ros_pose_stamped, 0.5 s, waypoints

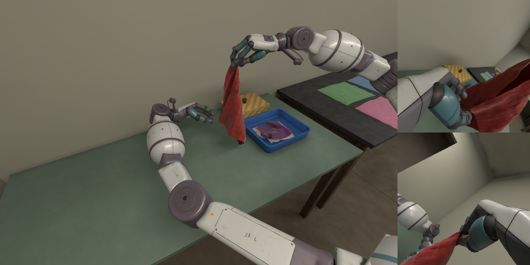R 828 -37 480, 56 51 -66, 13 73 67, 0, tips 21 50 153, 31 63 155, 6 58 153. L 891 49 213, -69 -62 -37, -69 72 9, 35, tips 21 -30 153, 30 -85 155, 6 -86 154. Base. Camera 278 513 773, 64 -41 -65, -58 -82 -5
right_pose: {position: {x: 0.8283, y: -0.0369, z: 0.4801}, orientation: {x: 0.164, y: 0.895, z: 0.329, w: 0.251}}
right_gripper: {position: 0.0000}
right_thumb: {thumb_x: 0.0209, thumb_y: 0.0495, thumb_z: 0.1532}
right_index: {index_x: 0.0306, index_y: 0.0627, index_z: 0.1550}
right_middle: {middle_x: 0.0064, middle_y: 0.0575, middle_z: 0.1530}
left_pose: {position: {x: 0.8913, y: 0.0493, z: 0.2128}, orientation: {x: 0.333, y: -0.758, z: 0.174, w: 0.532}}
left_gripper: {position: 0.0349}
left_thumb: {thumb_x: 0.0212, thumb_y: -0.0302, thumb_z: 0.1531}
left_index: {index_x: 0.0299, index_y: -0.0854, index_z: 0.1546}
left_middle: {middle_x: 0.0058, middle_y: -0.0857, middle_z: 0.1541}
base: {forward: 0.0000, left: 0.0000, turn_left: 0.000}

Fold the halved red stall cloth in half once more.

right_pose: {position: {x: 0.8283, y: -0.0370, z: 0.4802}, orientation: {x: 0.164, y: 0.895, z: 0.329, w: 0.251}}
right_thumb: {thumb_x: 0.0249, thumb_y: 0.0755, thumb_z: 0.1419}
right_index: {index_x: 0.0285, index_y: 0.0438, index_z: 0.1469}
right_middle: {middle_x: 0.0068, middle_y: 0.0516, middle_z: 0.1497}
left_pose: {position: {x: 0.8652, y: 0.0288, z: 0.2108}, orientation: {x: 0.321, y: -0.763, z: 0.169, w: 0.536}}
left_gripper: {position: 0.0347}
left_thumb: {thumb_x: 0.0213, thumb_y: -0.0307, thumb_z: 0.1532}
left_index: {index_x: 0.0300, index_y: -0.0858, index_z: 0.1543}
left_middle: {middle_x: 0.0058, middle_y: -0.0856, middle_z: 0.1541}
base: {forward: 0.0001, left: 0.0001, turn_left: 0.000}
